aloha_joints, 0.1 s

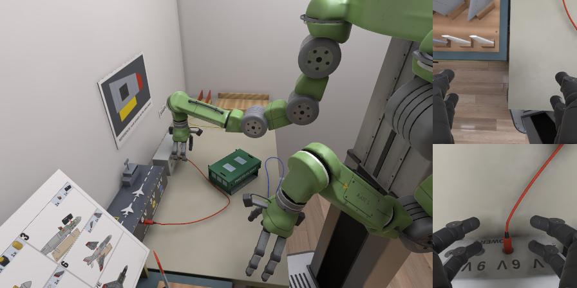R joints 27 6 43 55 47 -130 -50, 506 -414 64, 0 -1 -100, 34 94 0, 62, tips 18 -38 140, 18 39 140, -18 39 140, -18 -39 140. L joints -10 -52 58 123 54 -140 136, 347 152 187, 34 -6 -94, -29 -96 -5, 126, tips 18 74 147, 18 -74 147, -18 -74 147, -18 74 147. Torso joints 739. Base. Camera 489 499 732, -12 -82 -57, -99 16 -3
[-0.170, -0.904, 1.014, 2.146, 0.941, -2.443, 2.376, 1.00, 0.018, 0.074, 0.147, 0.018, -0.074, 0.147, -0.018, -0.074, 0.147, -0.018, 0.074, 0.147, 0.469, 0.108, 0.757, 0.952, 0.822, -2.276, -0.871, 0.49, 0.018, -0.038, 0.140, 0.018, 0.039, 0.140, -0.018, 0.039, 0.140, -0.018, -0.039, 0.140, 0.739, 0.000, 0.000, 0.000]

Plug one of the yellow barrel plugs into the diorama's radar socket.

[-0.169, -0.905, 1.013, 2.149, 0.941, -2.443, 2.376, 1.00, 0.018, 0.074, 0.147, 0.018, -0.074, 0.147, -0.018, -0.074, 0.147, -0.018, 0.074, 0.147, 0.494, -0.046, 0.862, 1.081, 0.808, -2.314, -0.802, 0.48, 0.019, -0.038, 0.140, 0.018, 0.039, 0.140, -0.018, 0.039, 0.140, -0.018, -0.039, 0.140, 0.739, 0.000, 0.000, 0.000]
